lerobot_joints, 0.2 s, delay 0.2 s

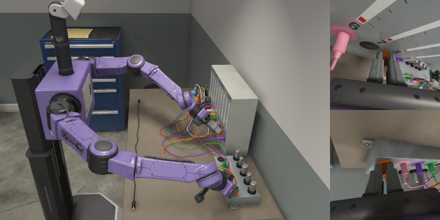R joints 84 57 89 52 -40 -58 -34, 706 -460 911, 61 36 -71, -51 86 0, 12. L joints 99 -3 62 55 -103 -26 -72, 728 -122 944, 71 -45 -54, 0 -77 64, 12. Torso joints 700. Base. Camera 381 -1207 1684, 8 87 -50, 100 -8 2
{"right_j1.pos": 84.2, "right_j2.pos": 57.0, "right_j3.pos": 89.0, "right_j4.pos": 51.5, "right_j5.pos": -40.2, "right_j6.pos": -58.0, "right_j7.pos": -34.3, "right_grip.pos": 13, "left_j1.pos": 98.7, "left_j2.pos": -2.5, "left_j3.pos": 61.7, "left_j4.pos": 54.6, "left_j5.pos": -102.6, "left_j6.pos": -26.1, "left_j7.pos": -71.6, "left_grip.pos": 13, "t1.pos": 699.6, "forward.pos": 0.0, "left.pos": 0.0, "turn_left.pos": 0.0}

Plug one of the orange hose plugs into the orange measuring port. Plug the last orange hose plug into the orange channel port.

{"right_j1.pos": 84.3, "right_j2.pos": 57.0, "right_j3.pos": 89.0, "right_j4.pos": 51.5, "right_j5.pos": -40.1, "right_j6.pos": -58.1, "right_j7.pos": -34.4, "right_grip.pos": 29, "left_j1.pos": 98.7, "left_j2.pos": -2.4, "left_j3.pos": 61.6, "left_j4.pos": 54.7, "left_j5.pos": -102.7, "left_j6.pos": -26.1, "left_j7.pos": -71.6, "left_grip.pos": 29, "t1.pos": 699.9, "forward.pos": -0.2, "left.pos": 0.0, "turn_left.pos": 0.0}
